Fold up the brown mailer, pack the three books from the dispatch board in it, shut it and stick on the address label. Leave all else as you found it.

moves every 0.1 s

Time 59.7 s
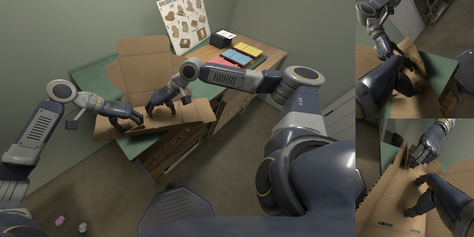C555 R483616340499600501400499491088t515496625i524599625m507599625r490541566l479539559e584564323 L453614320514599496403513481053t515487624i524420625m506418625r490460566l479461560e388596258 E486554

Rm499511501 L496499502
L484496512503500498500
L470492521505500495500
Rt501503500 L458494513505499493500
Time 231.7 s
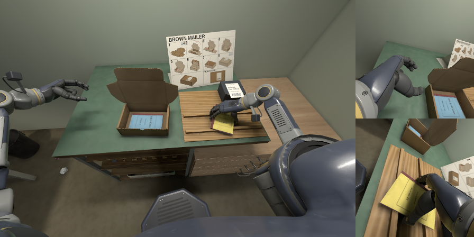C555 R560643349499600501405499531096t515481619i521606624m504604625r488613619l472602603e604607271 L398602357579557523528500404058t515490624i524417625m506417625r490460566l478461560e385597248 E486554

Rm500494500r500492502
Rt500503501i500498501m500498501r500487502l500503498
Rt500513504i499493503m500498501r500488502l500502499
Rt500521506i499489504m500495501l500502499
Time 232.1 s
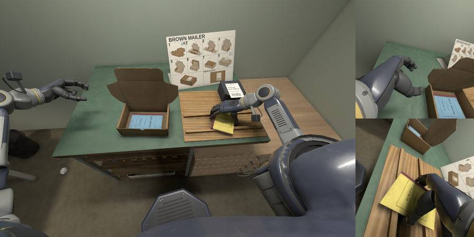C555 R560643349499600501405499530096t515483620i521606624m504603625r488608619l472604602e604607271 L398602357579557523528500404058t515490624i524417625m506417625r490460566l478461560e385597248 E486554

Rt500520505i500490503m500491501r500493502
Rt500519504i500487503m500488500r500493502l500499500
Rm500487500l500499501
Rl500501500
Rt499518503l500502499
R501500499l501500500
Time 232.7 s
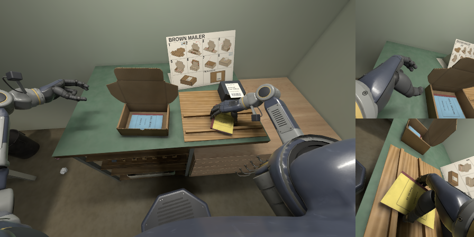C555 R560643349499600501405499530096t515485621i521605624m504603625r488606620l472604602e604607271 L398602357579557523528500404058t515490624i524417625m506417625r490460566l478461560e385597248 E486554

R501495499l500498501
R501481499
R500461500r500498501l499500500
R495452499500501500500l500502499e511479514
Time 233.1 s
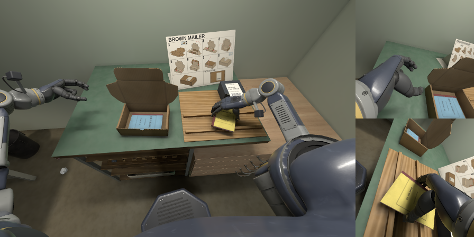C555 R560634349500600500405500531096t516485621i521605624m504603625r487603621l472603603e606603273 L398602357579557523528500404058t515490624i524417625m506417625r490460566l478461560e385597248 E486554

R486457497500504500500e509482512
R475470494500507500500e503491509
R462483490499510500500t496516502i500486504m500486501r500498500l500499500e497501508
R452491487500513500500e494505508
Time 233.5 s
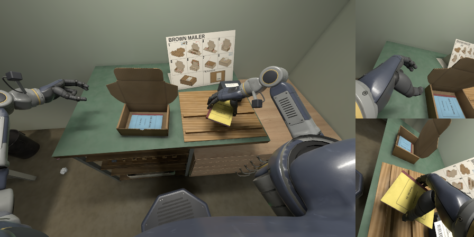C555 R549621347500600500408500540096t517487622i521607624m504604625r487605621l472604602e608599277 L398602357579557523528500404058t515490624i524417625m506417625r490460566l478461560e385597248 E486554

R449495486500514500500e492506511
R448495486500515500500t495515502i500483505m501485501l500503498e489505518
R448496486500515501500e486503524
R448496486500514501500
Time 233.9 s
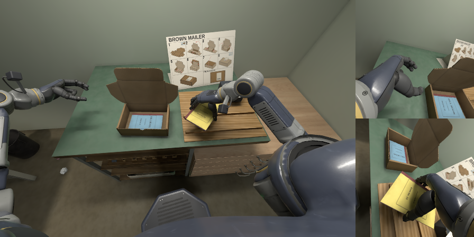C555 R529619342501600500418501557096t515487622i521607624m504604625r487605621l472605601e603601285 L398602357579557523528500404058t515490624i524417625m506417625r490460566l478461560e385597248 E486554

R448495486500514500500
R448495486500515500500
R449495486500515501500t498515502r501497501
R450496488500515501500
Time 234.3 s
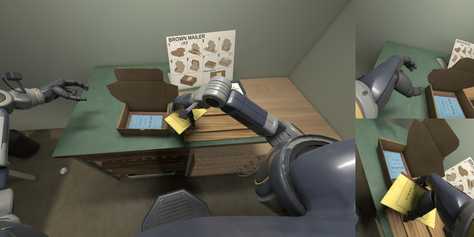C555 R506617336501600499432501573096t514486622i522606624m505604625r488605621l472606601e590601302 L398602357579557523528500404058t515490624i524417625m506417625r490460566l478461560e385597248 E486554

R452496491501516500500e450492541
R456497496501517500500e448490535
R460498502500517500500e449491527
R463499505500518501500e450492520
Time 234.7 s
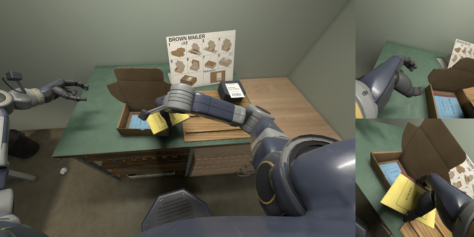C555 R484616334501600500455501589096t514486622i522606624m505604625r488605621l472606601e567597318 L398602357579557523528500404058t515490624i524417625m506417625r490460566l478461560e386597248 E486554

R464499506500518501500
R465499507500518500500t498514502r499497501
R466499508501519500500
R465499508501519500500
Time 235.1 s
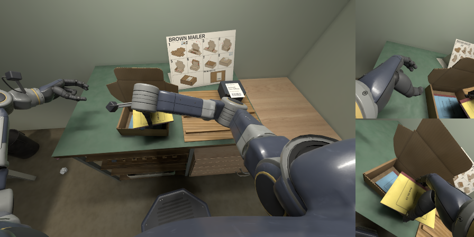C555 R468616337500600500482500598096t514486622i522606624m505604625r488605621l472606601e545593322 L398602357579557523528500404058t515490624i524417625m506417625r490460566l478461560e386597248 E486554

R465499507500518500500
R474499505500514501500e466488498
R489499502
hold
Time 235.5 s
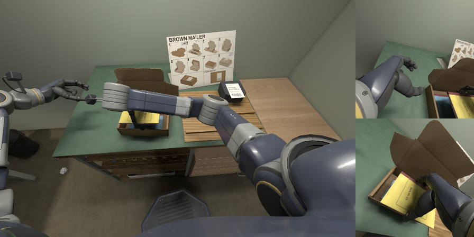C555 R457616340500600499502501600096t515486622i522606624m505604625r487604621l472606601e531589322 L398603357579557523528500404058t515490624i524417625m506417625r490460566l478461560e386597248 E486554

Rt499513502i499483504m500485501r500498501
hold
hold
Rr500499500
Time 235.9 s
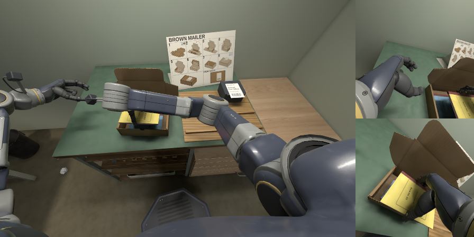C555 R457616340500600500502500600096t516486622i521606624m504604626r487604622l472606601e531589322 L398603357579557523528500404058t515490624i524417625m506417625r490460566l478461560e386597248 E486554

hold
R502499499
hold
hold
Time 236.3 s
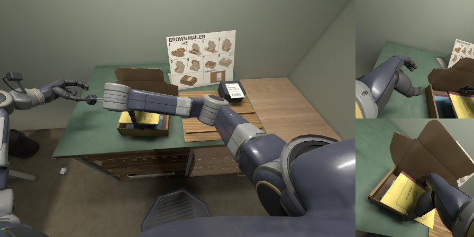C555 R457616340500600500502500600096t516486622i521606624m504604626r487605621l472606601e531590322 L398603357579557523528500404058t515490624i524417625m506417625r490460566l478461560e386597248 E486554

Rt496514502i499483504r501499500
R501502501
R502515511
R503530520
R503537517
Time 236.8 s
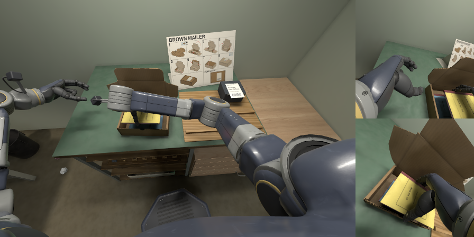C555 R457621344500600500502500600096t515486622i521605624m504604626r488605621l472606601e533592321 L398603357579557523528500404058t515490624i524417625m506417625r490460566l478461560e386597248 E486554

R502537509501499500500
R501535503e505512494
R501531500e504510495
R501522500
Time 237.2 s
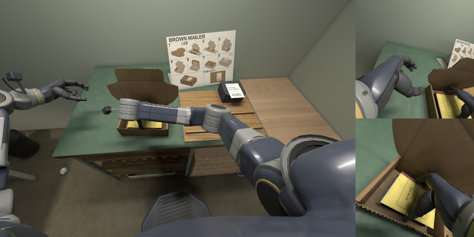C555 R457639347500600500501500600096t515486622i521605624m504604626r488605621l472606601e536598318 L398603356579557523528500404058t515490624i524417625m506417625r490460566l478461560e386597247 E486554

R502514500
R501506499t498514502i500482504r499498501
R501501499
hold
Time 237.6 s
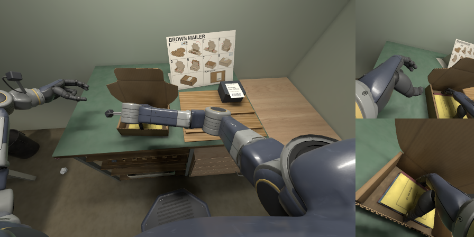C555 R457643348500600500501500600096t515486622i521605624m504604626r487605621l472606601e536600317 L398603357579557523528500404058t515490624i524417625m506417625r490460566l478461560e386597248 E486554

Rt499514502r500499500
Rt499510502i500486504m500489501
Rt500503501i500495502m500496501r500499500
Rt500499500i500501500m500501500r500501500l500501499
Rt500499500i500502499m500502500r500502500l500502498
Rt500499500i500507497m500504499r500504499l500504498
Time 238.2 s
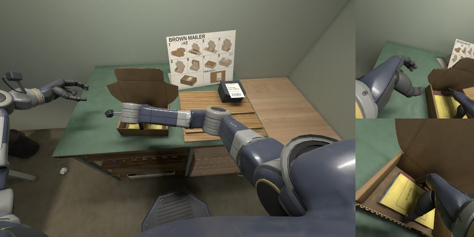C555 R457643348500600500501500600096t515482621i521606624m504604626r487605621l472606600e536600317 L398603357579557523528500404058t515490624i524417625m506417625r490460566l478461560e386597248 E486554

Rt500498499i500504497m500505498r500505499l500505497
Rt500495497i500508495m500506497r500506497l500505497
Rt500496497i500508495r500504498l500501499
Rt500498498i500507496l499500500
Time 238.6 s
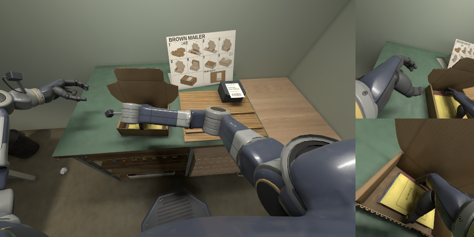C555 R457643348500600500501500600096t515481620i521611622m504610623r487612619l472612597e536600317 L398603357579557523528500404058t515490624i524417625m506417625r490460566l478461560e386597248 E486554

Ri500503498l500499501
Rt501499499m500502499
Rt501499499m500502499
R501500500m500502499l500499500
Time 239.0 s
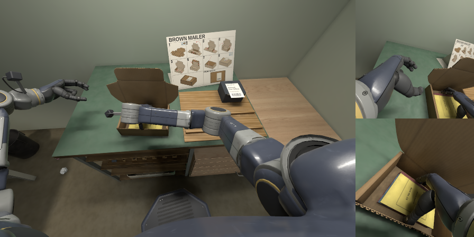C555 R457643347500600500501500600096t515482619i521610622m504610623r487612619l472610598e536600317 L398602357579557523528500404058t515490624i524417625m506417625r490460566l478461560e386597248 E486554

Rm500503499
Rt501499500
hold
R501497500
R502486500t500499500m500504499
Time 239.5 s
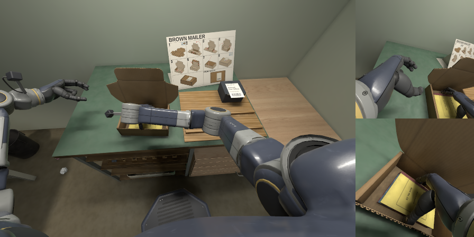C555 R457643348500600500501500600096t516482619i521610622m504611623r487612619l472609598e536600317 L398603357579557523528500404058t515490624i524417625m506417625r490460566l478461560e386597248 E486554

R501476500
R501481500t500500501
hold
Rm499503499
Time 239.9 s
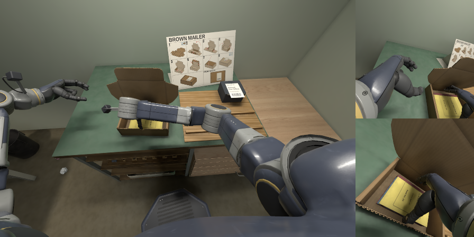C555 R457636348500600500501500600096t515482620i521610622m504612622r487612619l472609598e535598318 L398602357579557523528500404058t515490624i524417625m506417625r490460566l478461560e386597248 E486554

hold
R502499500t500504502i500492503m500497502r500496502l500495504 L502499501500499500500
R504499498501495500500t500513504i500484503m500488503r500488503l500490507 L505501507501496498500
R505500497502491500500m500488503 L508503515502492496500
R506501496502489501500t499510502i500489500m500489501r500490501l501492504e516502502 L508505518503488495500
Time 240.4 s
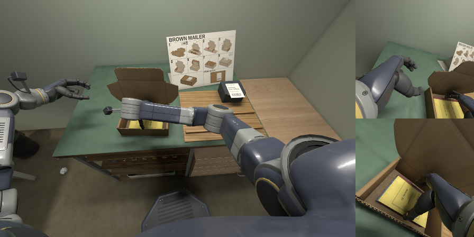C555 R458636347500600501496499600096t516490623i521597626m504605625r487604621l471602603e538598319 L399603359579555527532500405058t515490624i524417625m506417625r490460566l478461560e387599248 E486554

R506501495502489501500t499503500i500490499m500488500r500487500l501492504e518501502 L506506518504485495500
R506500495502488501500t500501500i500490500m500488500r500488500l501492503 L505506517504483494500
R506501496502488500500t500501500i500496500m500488500r500488500l500493503 L504506517504483494500
R506501496502489500500t500510500i500497500m500495500r500495500l500492502 L505506517504483494500
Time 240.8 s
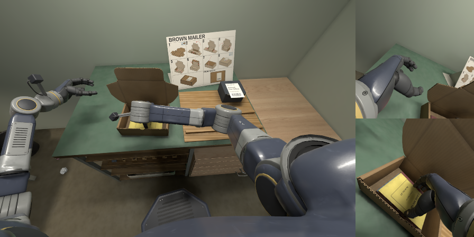C555 R460637346499600504478495598076t515496624i521585625m504590625r487589621l473592608e546599319 L401606368575547547552502415058t515490624i524417625m506417625r490460566l478461560e392605247 E486554

R505500496502490501500t500513500i500499500m500495500r500496500 L505506518504483494500
R504500497501493501500t500512500l500497500 L505506518504483494500
Rt500510501i500493500m500495500 L505505517504484494500e511508507
R501500499500500500500t500503500i501500500m500499500 L504502510503490496500e507505505
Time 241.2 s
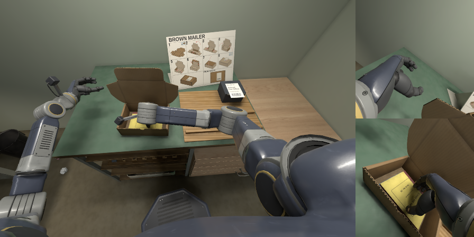C555 R461637345497600506466493594057t515510625i521582625m504583625r488584621l472586609e550600318 L402608378563535569574500433058t515490624i524417625m506417625r490460566l478461560e396610249 E486554

Ri500501500
L500499499
Rm500501500
R501505500
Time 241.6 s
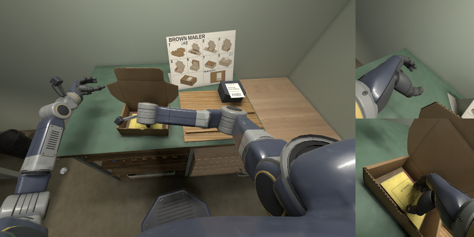C555 R462637345498600506467493594057t515511624i521583625m504583625r488584621l472586609e550600318 L402609379561534572576500435058t515490624i524417625m506417625r490460566l478461560e397611249 E486554

R501511500
R501514499
R502516499
R502517499
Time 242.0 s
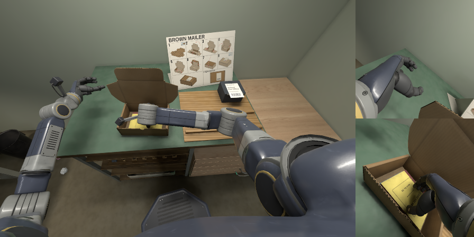C555 R461639346497600506467493594057t514511624i521583625m504583625r488584621l472586609e550602318 L402608380561534572576500435058t515490624i524417625m506417625r490460566l478461560e397611250 E486554

hold
Rt501499501
hold
Rt501500502
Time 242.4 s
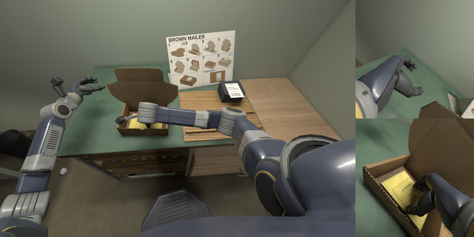C555 R461639346497600504466495594058t514510623i521583625m504583625r488584621l472586609e550601318 L402609380561534572576500435058t515490624i524417625m506417625r490460566l478461560e397611250 E486554

hold
hold
Rt502500501 L500499501
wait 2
R502517498
hold
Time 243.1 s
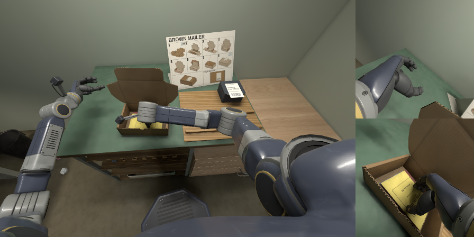C555 R461639346497600504466495594057t514510624i521583625m504583625r488584621l472586609e549601319 L402608380561534572576500435058t515490624i524417625m506417625r490460566l478461560e397611250 E486554

L507500500
L518500498
L522499490
Rt503500501 L516499479
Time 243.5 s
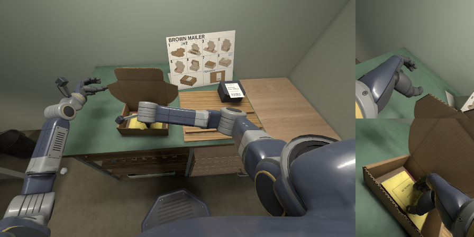C555 R461639346497600504466496594057t514510624i521583625m504583625r488584621l472586609e549601318 L408608378561534571576500435058t515490624i524417625m506417625r490460566l478461560e400614249 E486554

L512499473500501500500
L516500475500504500500e506509479
L521500482500508500500e497501485
L526500490499514500500t502509501e488492493
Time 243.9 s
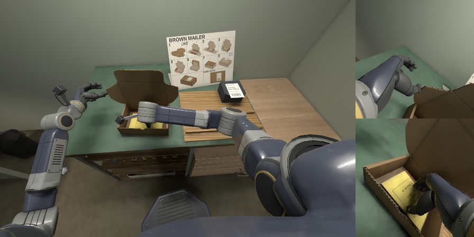C555 R461639346498600504466495594058t513510624i521583625m504583625r488584621l472586609e550601319 L413608367564534569573500432049t513481623i524417625m506417625r490460566l478461560e403618240 E486554

L527501497499518500500t503512501e483486502
Rt505499501 L521501503500518500500t503510501e483484508
L517501505500517500500t503508500
L517500506500517500500t502507500
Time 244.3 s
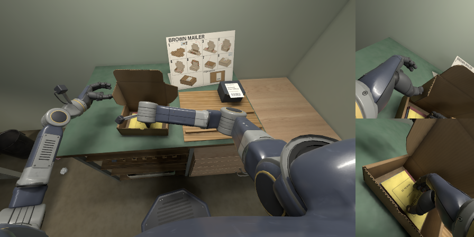C555 R461639346497600504466495594058t515510625i521583625m504583625r488584621l472586609e550601319 L423608366580534549553500415058t515490625i524417625m506417625r490460566l478461560e396612243 E486554

L517500507500518500500
L516500508500518500500
L516500508500517500500t501503500
L516500508500517500500
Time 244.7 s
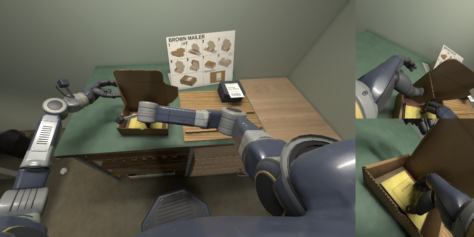C555 R461639346497600504466495594058t515510625i521583625m504583625r488584621l472586609e550601319 L430608369590534526528500404061t515493624i524417625m506417625r490460566l478461560e396608254 E486554

L513500506500513500500t501500500
Rt504500500 Lt501499500
L502500501t501498500
Lt501497500
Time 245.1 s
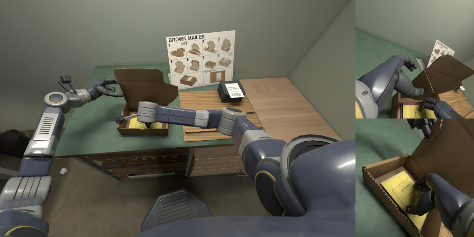C555 R461639346497600504466496594058t515510624i521583625m504583625r488584621l472586609e550601318 L433608369593534515516500401061t515493624i524417625m506417625r490460566l478461560e396606259 E486554

hold
Lt501497500
hold
L502501500500500500500t500494500i500505500m500505500
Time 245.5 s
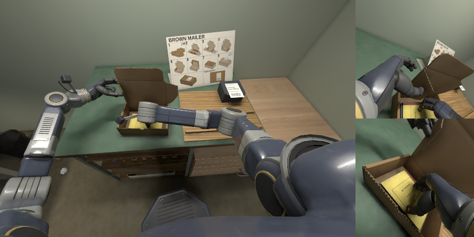C555 R461639346497600504466495594058t515510624i521583625m504583625r488584621l472586609e550601318 L433608370593534515516500401059t515491624i524417625m506417625r490460566l478461560e396606260 E486554

Rt503500502 L504501500500501500500
L506501499t499495500i500505500m500505500
L507501499500501501500t499495500i500505500m500505500
L507501499500502501500t500496500i500505500m500505500
